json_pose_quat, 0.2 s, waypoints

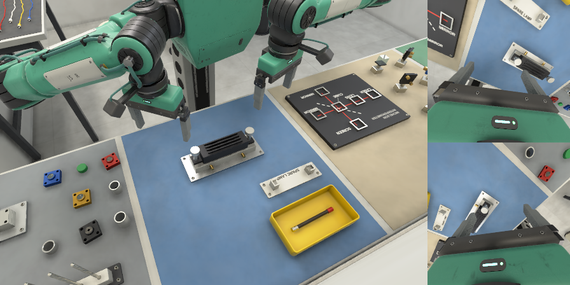R 451 -401 181, 0 1 -100, -81 -59 0, 110. L 502 -107 181, 0 0 -100, 15 -99 0, 110. Base. Camera 832 -506 606, -52 33 -79, 55 83 -1
{"right": {"position": [0.451, -0.401, 0.181], "rotation": [0.002, -0.892, 0.452, 0.004], "gripper": 0.110}, "left": {"position": [0.502, -0.107, 0.181], "rotation": [0.002, -0.997, -0.077, -0.001], "gripper": 0.110}, "base": [0.000, 0.000, 0.000]}

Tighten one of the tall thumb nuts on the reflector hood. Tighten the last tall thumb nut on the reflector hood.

{"done": true}
